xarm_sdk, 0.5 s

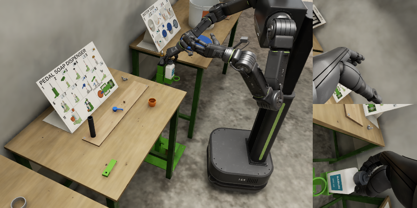R 566 -94 912, 9 -28 -96, 94 33 -1, 32, tips 12 17 105, 21 62 105, 5 61 106, -9 35 48, -18 35 43. L 429 368 1350, 55 -82 16, -83 -56 -6, 81, tips 13 10 103, 18 -89 104, 3 -89 105, -11 -90 102, -24 -88 86. Base. Camera 512 1450 1934, 6 -74 -67, -99 -11 3
right.set_servo_cartesian([566.1, -93.6, 912.1, -179.5, 16.8, 109.3])
right.set_gripper_position(336)
right.move_thumb(12.0, 16.9, 104.7)
right.move_index(20.7, 61.7, 105.1)
right.move_middle(5.2, 60.9, 105.7)
right.move_ring(-8.7, 34.6, 47.6)
right.move_little(-18.3, 34.9, 42.7)
left.set_servo_cartesian([429.1, 367.7, 1349.7, -20.0, -80.1, 143.9])
left.set_gripper_position(850)
left.move_thumb(12.6, 10.3, 103.3)
left.move_index(17.8, -89.0, 104.3)
left.move_middle(3.3, -89.5, 105.3)
left.move_ring(-10.6, -90.1, 102.1)
left.move_little(-23.7, -87.9, 85.7)
base.move(0.0, 0.0, 0.0)

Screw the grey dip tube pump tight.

right.set_servo_cartesian([564.5, -96.0, 911.2, -179.4, 16.5, 163.2])
right.set_gripper_position(434)
right.move_thumb(12.1, 12.0, 104.7)
right.move_index(19.7, 65.7, 105.1)
right.move_middle(5.3, 66.1, 105.6)
right.move_ring(-8.3, 33.3, 53.3)
right.move_little(-17.5, 33.4, 49.0)
left.set_servo_cartesian([429.0, 366.6, 1350.0, -20.3, -80.1, 144.2])
base.move(0.0, -0.1, 0.0)
